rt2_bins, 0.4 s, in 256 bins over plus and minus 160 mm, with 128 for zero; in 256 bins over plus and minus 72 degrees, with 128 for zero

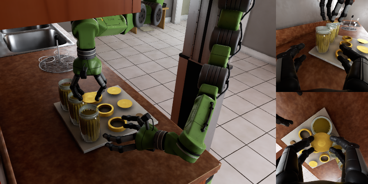R 616 21 1072, 0 0 -100, 78 -62 0, 41, tips 19 -28 146, 18 29 146, -18 29 146, -18 -31 147. L 602 167 995, 35 -91 -21, -93 -36 0, 94, tips 18 55 146, 18 -55 147, -18 -55 147, -18 55 147. Base. Camera 985 682 1555, -57 -63 -53, -76 65 4

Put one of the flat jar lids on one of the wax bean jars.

0 146 149 117 128 128 128 202 128 128 128 128 128 128 128 128 128 128 128 128 128 128 128 128 128 128 64 128 128 128 128 128 128 128 128 128 128 128 128 128 128 128
